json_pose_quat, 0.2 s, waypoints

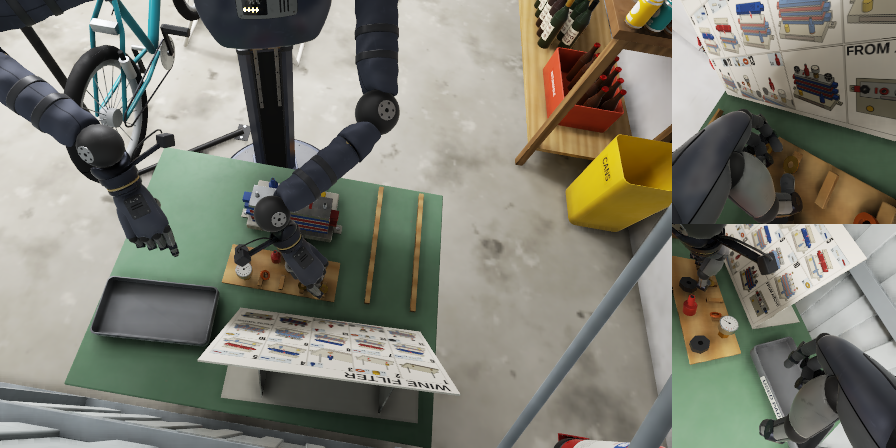R 491 -279 953, 0 0 -100, 94 35 0, 47, tips 15 5 125, 14 89 126, 6 44 74, -10 41 65, -22 39 59. L 605 -10 821, 0 0 -100, -82 -57 0, 17, tips 17 -25 106, 17 -69 107, 6 -43 74, -10 -40 66, -22 -39 60. Camera 892 -66 1751, -41 16 -90, 21 97 8
{"right": {"position": [0.491, -0.279, 0.953], "rotation": [0.000, 0.572, 0.820, -0.002], "gripper": 0.047, "thumb": [0.015, 0.005, 0.125], "index": [0.014, 0.089, 0.126], "middle": [0.006, 0.044, 0.074], "ring": [-0.010, 0.041, 0.065], "little": [-0.022, 0.039, 0.059]}, "left": {"position": [0.605, -0.010, 0.821], "rotation": [0.001, 0.887, -0.461, 0.001], "gripper": 0.017, "thumb": [0.017, -0.025, 0.106], "index": [0.017, -0.069, 0.107], "middle": [0.006, -0.043, 0.074], "ring": [-0.010, -0.040, 0.066], "little": [-0.022, -0.039, 0.060]}}

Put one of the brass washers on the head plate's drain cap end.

{"right": {"position": [0.491, -0.278, 0.953], "little": [-0.022, 0.040, 0.059]}, "left": {"position": [0.605, -0.010, 0.813], "rotation": [0.000, 0.887, -0.462, 0.002], "gripper": 0.016, "thumb": [0.016, -0.025, 0.106], "little": [-0.021, -0.039, 0.060]}}
